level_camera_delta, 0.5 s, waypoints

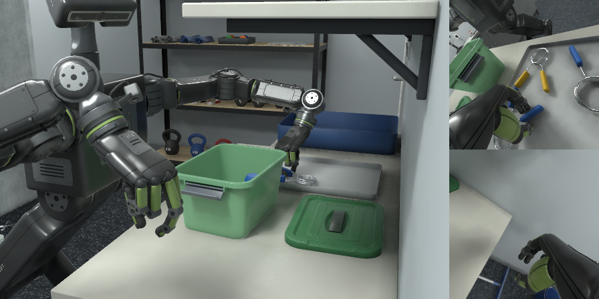R -105 290 627, 0 100 0, 90 1 -44, 24, tips 15 27 124, 23 66 126, 6 66 125, -10 40 66, -22 39 59. L 194 463 1372, 10 100 1, 82 -8 56, 23, tips 15 -28 124, 24 -66 125, 6 -67 126, -10 -40 66, -21 -39 60. Base. Camera 487, 0 28 96, 100 0 0

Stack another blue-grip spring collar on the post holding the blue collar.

R500500500500500500501t500500500i500500500m500500500r500500500l500500500 L500501500500500500489t500495500i500505500m500507500r500500500l500500500 B500500500
